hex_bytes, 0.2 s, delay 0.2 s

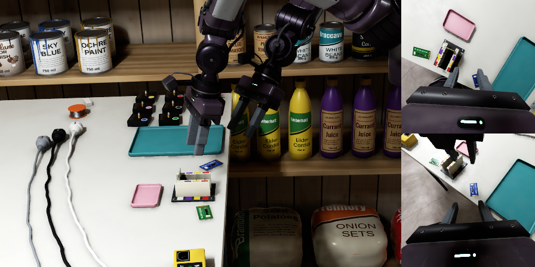R 55 626 1381, -50 77 -40, -62 0 78, 48. L -51 618 1292, -24 97 -3, -32 -5 95, 43. Camera 704, -3 42 91, 100 6 0

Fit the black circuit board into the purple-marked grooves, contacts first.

85B85C93C8008008009008A670284C7849419C39C2
